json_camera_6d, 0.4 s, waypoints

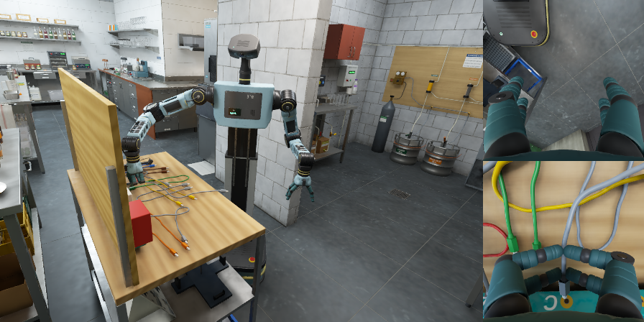R -520 122 1295, -5 92 39, 60 34 -73, 0, tips 19 -8 109, 19 7 108, -19 9 109, -19 -9 109. L 313 193 1402, -5 92 39, 100 7 -4, 112, tips 19 66 131, 19 -66 131, -19 -66 131, -19 66 131. Base. Camera 1540, 5 -92 -39
{"right": {"position": [-0.520, 0.122, 1.295], "rotation": [0.801, -0.202, 0.563, 0.596, 0.341, -0.727], "gripper": 0.000, "thumb": [0.019, -0.008, 0.109], "index": [0.019, 0.007, 0.108], "middle": [-0.019, 0.009, 0.109], "ring": [-0.019, -0.009, 0.109]}, "left": {"position": [0.313, 0.193, 1.402], "rotation": [0.061, -0.387, 0.920, 0.997, 0.070, -0.036], "gripper": 0.112, "thumb": [0.019, 0.066, 0.131], "index": [0.019, -0.066, 0.131], "middle": [-0.019, -0.066, 0.131], "ring": [-0.019, 0.066, 0.131]}, "base": [0.000, 0.000, 0.000]}

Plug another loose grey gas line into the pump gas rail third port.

{"right": {"position": [-0.534, 0.134, 1.286], "rotation": [0.797, -0.195, 0.571, 0.601, 0.344, -0.721], "gripper": 0.000, "thumb": [0.019, 0.007, 0.095], "index": [0.019, -0.012, 0.088], "middle": [-0.019, -0.012, 0.087], "ring": [-0.019, 0.013, 0.086]}, "left": {"position": [0.313, 0.193, 1.402], "rotation": [0.061, -0.387, 0.920, 0.997, 0.070, -0.036], "gripper": 0.112, "thumb": [0.019, 0.066, 0.131], "index": [0.019, -0.066, 0.131], "middle": [-0.019, -0.066, 0.131], "ring": [-0.019, 0.066, 0.131]}, "base": [0.000, 0.000, 0.000]}
